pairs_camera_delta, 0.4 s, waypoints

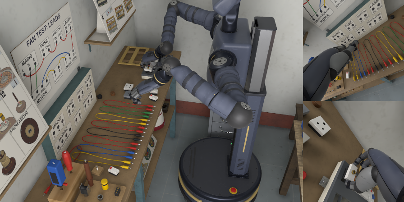R -19 -195 1970, 2 53 85, -97 -19 14, 25, tips 15 19 124, 15 74 125, 6 45 62, -10 43 56, -22 42 51. L -18 2 1403, 3 78 63, 99 8 -15, 0, tips 64 -96 80, 23 -80 105, 5 -84 111, -13 -78 106, -31 -69 91. Base. Camera 1947, -3 -78 -63

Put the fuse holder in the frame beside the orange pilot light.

R: position x=+1 y=+1 z=+1 rotation rx=+0.5 ry=+0.6 rz=-0.1 grip=-15 thumb thumb_x=+1 thumb_y=+13 thumb_z=-2 index index_x=+2 index_y=-12 index_z=-2 middle middle_x=+0 middle_y=-1 middle_z=+1 ring ring_x=+0 ring_y=+0 ring_z=+0 little little_x=+1 little_y=-1 little_z=+1 | L: position x=+0 y=+0 z=+0 thumb thumb_x=+1 thumb_y=+0 thumb_z=-1 index index_x=+0 index_y=-1 index_z=+1 middle middle_x=+0 middle_y=+0 middle_z=+0 ring ring_x=+0 ring_y=+0 ring_z=+0
